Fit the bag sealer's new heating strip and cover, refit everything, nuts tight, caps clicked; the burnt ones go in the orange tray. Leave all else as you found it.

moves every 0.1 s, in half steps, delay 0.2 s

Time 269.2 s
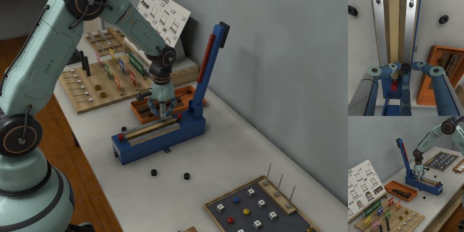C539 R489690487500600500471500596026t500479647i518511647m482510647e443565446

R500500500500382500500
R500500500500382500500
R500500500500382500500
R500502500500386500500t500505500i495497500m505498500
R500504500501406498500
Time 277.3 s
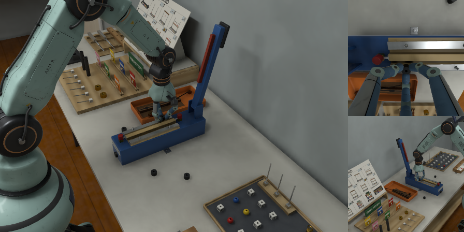C539 R489691487500600500400500500014t500486646i513508646m487507646e443566447

R500498500500548500500
R500498500500580500500
R500498500500604500500
R500498500500616500500t500513493i483489489m516492491
R500498500500618500500t500515492i480488487m518491489
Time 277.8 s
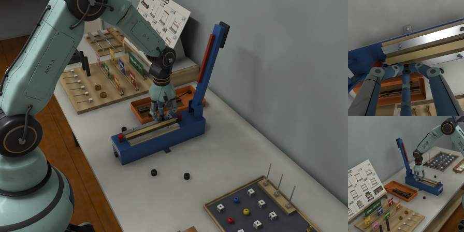C539 R489691487500600500411500545014t500486646i513508646m487507646e443566447

R500498500500618500500t500517491i478487485m520489487
R500498500500618500500t500518490i477487484m521489486
R500498500502620501500
R500498500502620501500m521489487
R500498500500618500500
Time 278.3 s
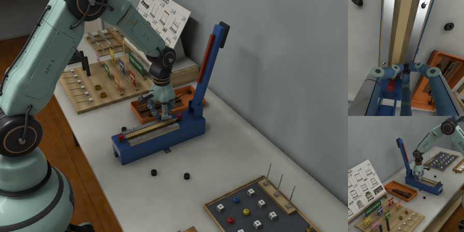C539 R489691487500600500499500600013t500486646i513507646m488507645e443566446

R499498502500620500500
R499498502500620500500
R499498502500616500500
R501498503500600500500
R502498501500580500500
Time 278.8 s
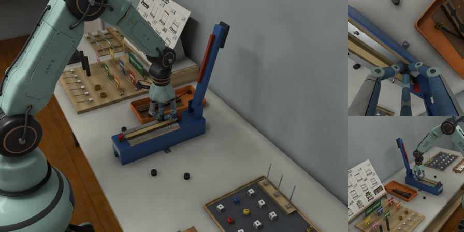C539 R489691487500600500589500545013t500486646i514507646m488507646e443566447

R502498501502572501500
R501498503502572501500
R501498503500570500500i475490484m517487488
R503498502500570500500i473492483m516485488
R502498501500570500500i473494484m515483487
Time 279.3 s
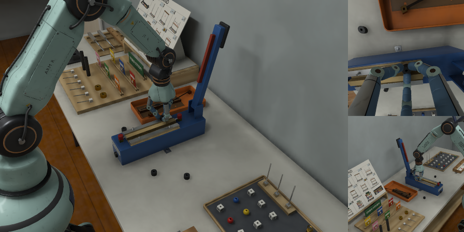C539 R488691487500600500596500473013t500486646i515504646m491510645e443566446

R502498501501570498500t501517490i473496484m515481487
R503498499501572498500t501517490i473498485m513479487
R503498499500568500500t501517490i472500485m512477487
R503498499500550500500t501517490i472501485m511476487
R501496498500534500500
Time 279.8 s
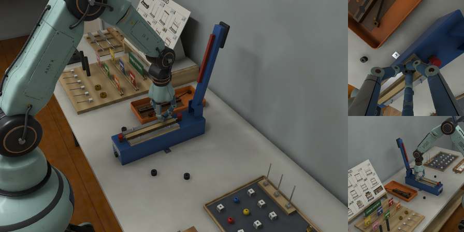C539 R488691488500600501561500420013t500486646i514500645m492512645e443566447

R501496498500526500500t501517491i472502485m511475487
R501498498500524500500t501517491i471502485m511474487
R501498498500524500500t501517490i471502485m512474486
R499498497500524500500t501517490i472502485
R498498499500524500500t501517490i472502485m514475485
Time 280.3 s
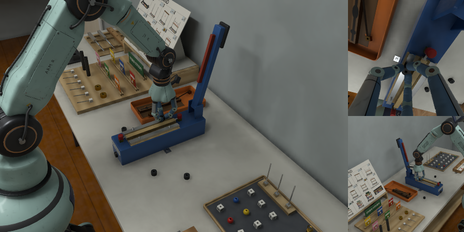C539 R489691488500600500535500406012t500486646i513502645m489511646e443566447

R498498499500524500500t501518490
R498500499500498500500t501517490i472502485m514474485
Rt501517490i472503485
Rt501517490
Rt501517490
